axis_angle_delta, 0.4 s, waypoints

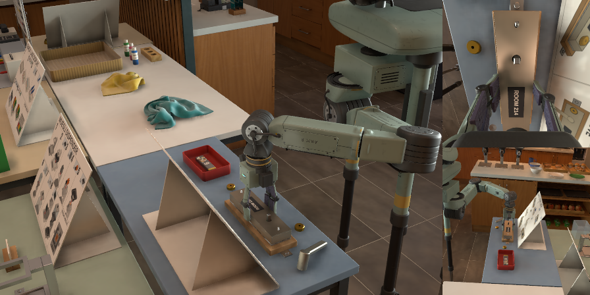R 566 158 847, 0 0 -100, 99 16 0, 57. Base. Camera 951 1172 1621, -24 -85 -47, -95 29 -4

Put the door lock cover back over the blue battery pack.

position: 0.1 0.0 -0.1; rotation: -0.86 0.25 0.44 0.5; gripper: 4.9
base: 0.0 0.0 0.0
